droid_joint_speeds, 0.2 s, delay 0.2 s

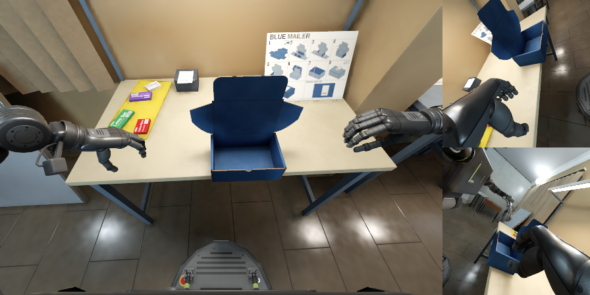R joints 23 63 2 86 134 -97 -70, 376 -360 983, -1 57 -82, 8 82 57, 24, tips 15 27 125, 21 66 125, 4 66 126, -13 67 122, -27 69 109. L joints 51 84 -49 127 93 -54 -12, 370 271 918, 0 0 -100, -64 77 0, 68, tips 15 -5 124, 21 -88 125, 4 -88 125, -13 -88 122, -27 -88 110. Torso joints 255. Base. Head 0 49. Camera 102 -4 1336, 60 0 -80, 0 -100 0

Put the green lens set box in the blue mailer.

[0.00, 0.00, 0.00, -0.02, 0.00, -0.01, -0.01, 0.75, 0.000, 0.000, 0.000, 0.000, 0.000, 0.000, 0.000, 0.000, 0.000, 0.000, 0.000, 0.000, 0.000, 0.000, 0.000, 0.01, -0.01, 0.00, 0.00, -0.02, -0.01, 0.02, 0.29, 0.000, 0.000, 0.000, 0.000, 0.000, 0.000, 0.000, 0.000, 0.000, 0.000, 0.000, 0.000, 0.000, 0.000, 0.000, 0.000, 0.091, 0.275, -0.24, 0.00, 0.00]
